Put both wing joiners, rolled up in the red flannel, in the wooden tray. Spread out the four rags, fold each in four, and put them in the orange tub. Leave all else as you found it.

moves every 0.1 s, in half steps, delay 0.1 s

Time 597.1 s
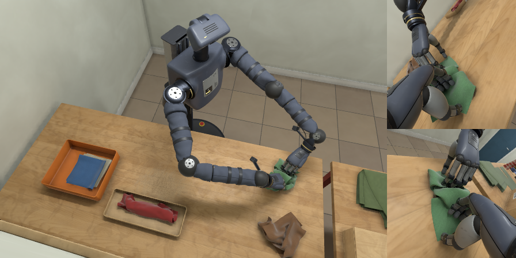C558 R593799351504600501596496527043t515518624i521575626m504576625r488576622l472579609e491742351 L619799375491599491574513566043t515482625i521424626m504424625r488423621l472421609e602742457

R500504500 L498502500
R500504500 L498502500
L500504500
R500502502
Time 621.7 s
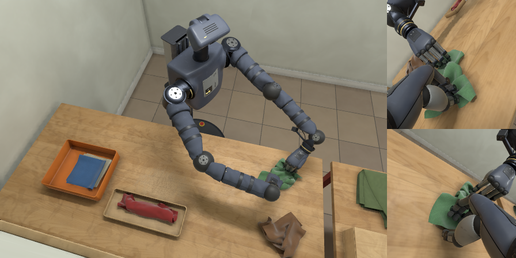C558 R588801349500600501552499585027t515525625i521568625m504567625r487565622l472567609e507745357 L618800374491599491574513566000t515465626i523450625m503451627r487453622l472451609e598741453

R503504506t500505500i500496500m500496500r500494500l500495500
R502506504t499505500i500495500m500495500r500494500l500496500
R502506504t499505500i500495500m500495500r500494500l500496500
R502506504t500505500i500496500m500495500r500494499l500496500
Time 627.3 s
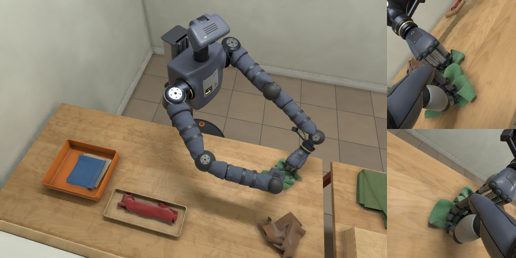C558 R591800355498600498552503585002t516543620i521558623m504561624r488560621l472562609e509746358 L618800374491599491574513566000t515465626i523450625m503451627r487453622l472451609e598741453

R500502496i500498500m500499500r500499500l501499500
Rt500501500m500499500r500499500
R498500498t500502500i500498500m500498500r500498500l500498500
R498500498
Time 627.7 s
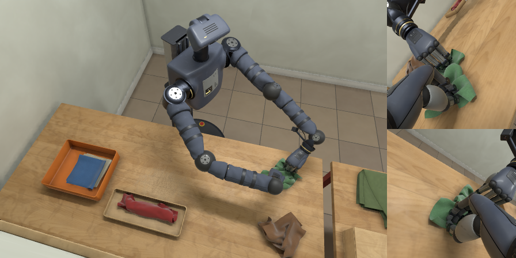C558 R591801355498600498552503585000t516544620i521557623m504559623r488559621l473561609e509746358 L618800374491599491574513566000t515465626i523450625m503451627r487453622l472451609e598741453

Ri500497499m500498500r500498500l500498500
R500502498t500503499m500498500l500498500
R498502498r500498500
hold
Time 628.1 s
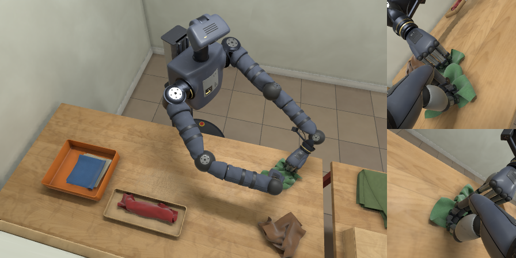C558 R591801354498600498552503585000t516545620i521556623m504557624r488556621l472558609e509746358 L618800374491599491574513566000t515465626i523450625m503451627r487453622l472451609e598741453

R498502498i500497499
Rm500499500
hold
Rt500503499l500499500
hold
Ri500497499
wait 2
R500496498t500501500i500498500m500501500r499501500l500501500
R498490498502500498500t500491502i500506501m500508501r499508501l499509501
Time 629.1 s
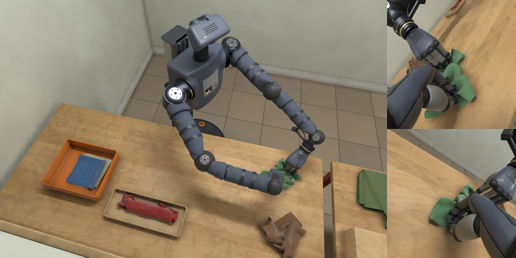C558 R591801354498600498552503585000t516545620i521556623m504556624r488555621l472557609e509746358 L618800374491599491574513566000t515465626i523450625m503451627r487453622l472451609e598741453

R498484498502502496500t499478504i500515502m500516502r500513500l499514501
R498482498502504498500t499475504i500518502m500517502r500517500l500517500
R498482498502506498500i500513501r500513500
R498486498502506500500m500505500r500508500l501508499
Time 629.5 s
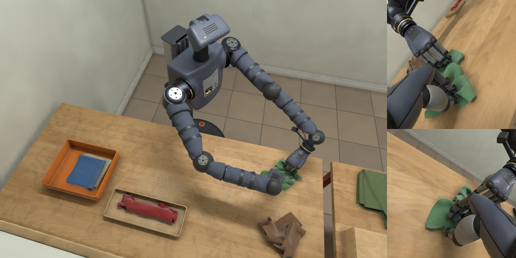C558 R590798353500600499553501585028t515527624i521569625m504570625r487568622l471570610e507746357 L618800374491599491574513566000t515465626i523450625m503451627r487453622l472451609e598741453

R496488498502508500500t500497500
R496488498500508500500
R496490498500508500500
R498490498500510500500
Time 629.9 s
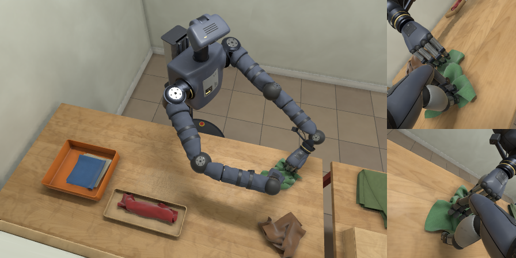C558 R589795353500600500558500582041t515519625i521575626m504575625r487576622l472578609e504745356 L618800374491599491574513566000t515465626i523450625m503451627r487453622l472451609e598741453

R498490498500510500500
R496488498500508500500
R496490496500508500500
R498492496500506500500
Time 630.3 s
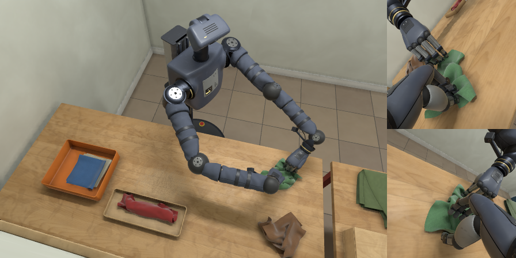C558 R589793353500600500563500578041t515519625i521575626m504575625r487576622l472578609e501744355 L618800374491599491574513566000t515465626i523450625m503451627r487453622l472451609e598741453

R498494498500504500500
R498494500500504500500
hold
hold
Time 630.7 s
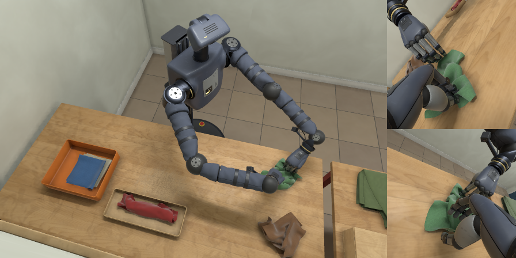C558 R588792352500600500566500575041t515519625i521575626m504575625r487576622l472578609e500744354 L618800374491599491574513566000t515465626i523450625m503451627r487453622l472451609e598741453

hold
R500500500500498500500t500506500i500494500m500495500r500495500l500494500
R500500500500496498500
R500500500498494496500i500495500m500495500r500495500l500494500
R498502500498492498500t500504499m500499499r500497500
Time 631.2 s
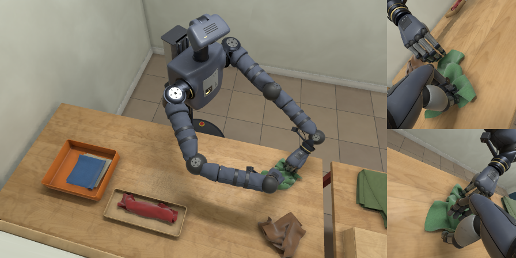C558 R588792352501600500565500576033t515523625i521571626m504572625r487572622l472573609e500744354 L618800374491599491574513566000t515465626i523450625m503451627r487453622l472451609e598741453

R498502500498492498500t501509498i500495499m500498499
R500502502498492496500t500502500i500498500m500499500
R500502500498492496500t500504499i500497499m500498500
R498502500500492496500t499496501i500502500
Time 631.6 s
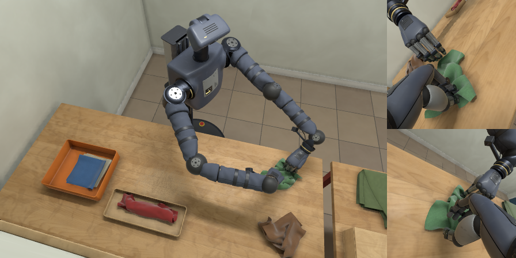C558 R588792352503600498561500579023t516530623i521566625m504569625r487569622l472571609e500744354 L618800374491599491574513566000t515465626i523450625m503451627r487453622l472451609e598741453

R498502500500492498500
R498502500498492498500t500496501
R500500502498492496500
R498500500498492496500
